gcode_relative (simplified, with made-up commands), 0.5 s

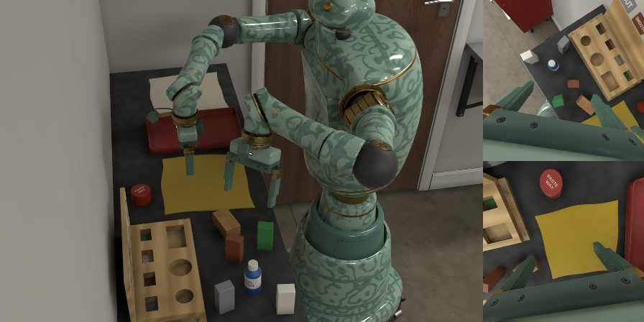R 520 80 978, 0 -1 -100, 0 -100 1, 110. L 401 361 1074, 16 27 -95, 71 -70 -8, 110. Base. Camera 613 1434 2047, -14 -77 -63, -98 17 0

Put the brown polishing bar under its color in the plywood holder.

T2 G91 G1 X1.3 Y3.0 Z-7.5 A-2.5 B-2.3 C10.3 S110.0
